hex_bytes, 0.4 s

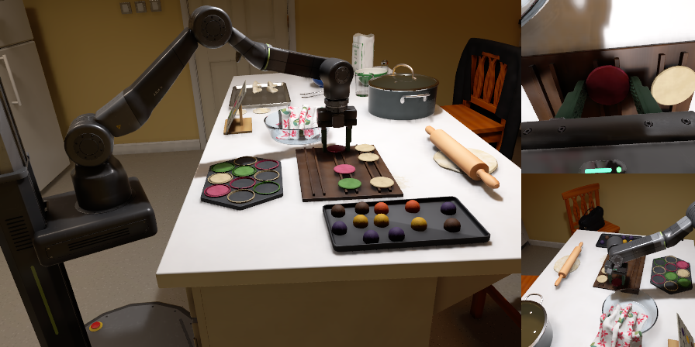R 194 477 1177, 0 100 0, 100 0 -3, 58. Base. Camera 503, -3 42 91, 100 7 0

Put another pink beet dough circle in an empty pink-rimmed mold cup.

7FE7FD7FE800800800804800800800
